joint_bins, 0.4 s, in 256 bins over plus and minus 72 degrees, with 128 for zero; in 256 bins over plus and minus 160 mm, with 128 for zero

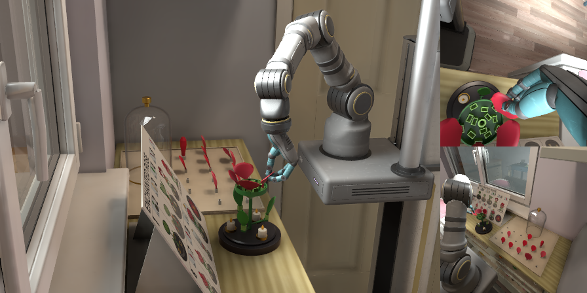R joints -20 32 39 83 -13 73 -85, 353 322 184, 39 -31 -87, -71 50 -50, 0, tips 13 35 104, 18 44 105, 3 44 105. Torso joints 587. Base. Camera 626 1455 711, -13 -92 -37, -99 13 1

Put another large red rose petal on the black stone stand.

128 129 128 129 128 126 128 1 128 128 128 128 128 128 128 128 128 128 128 128 128
